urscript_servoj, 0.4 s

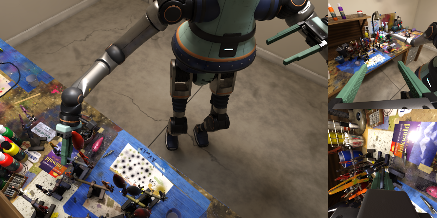R joints 0 47 27 80 -133 58 -87, 465 -646 97, 65 -24 -72, -60 41 -69, 8. L joints 51 42 -15 134 -76 75 0, 325 55 420, 15 -91 -39, -98 -17 3, 80. Torso joints 380. Camera 785 -380 842, -55 12 -82, 14 99 5
servoj([0.0057, 0.8259, 0.4691, 1.3966, -2.3260, 1.0196, -1.5100]) # right
rq_move(229) # right
servoj([0.8970, 0.7413, -0.2621, 2.3353, -1.3304, 1.3084, -0.0064]) # left
rq_move(0) # left
set_torso([0.380])

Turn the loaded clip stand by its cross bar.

servoj([-0.1263, 0.8090, 0.5366, 1.5857, -2.2662, 1.0726, -1.5106]) # right
rq_move(254) # right
servoj([0.8949, 0.7427, -0.2598, 2.3366, -1.3293, 1.3081, -0.0071]) # left
